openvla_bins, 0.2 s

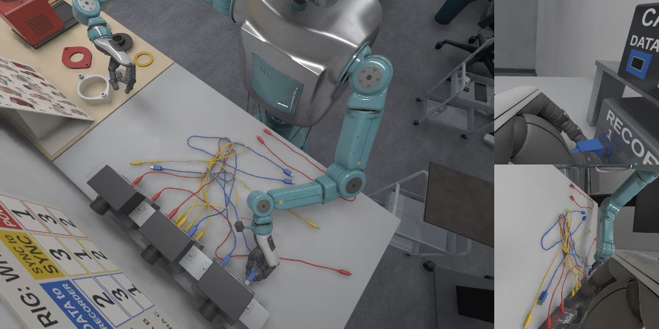R -407 -249 760, -25 87 42, 95 30 -8, 12, tips 16 28 124, 15 66 125, 7 43 74. L 19 331 707, -48 81 34, -78 -57 25, 3, tips 19 -34 124, 18 -58 125, 7 -46 62. Base. Camera 809, 4 -37 -93

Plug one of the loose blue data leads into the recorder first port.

128 128 128 128 128 128 30 128 128 128 128 128 128 128 128 128 128 128 128 128 128 128 0 128 122 125 129 133 125 128 128 128 128 128 128
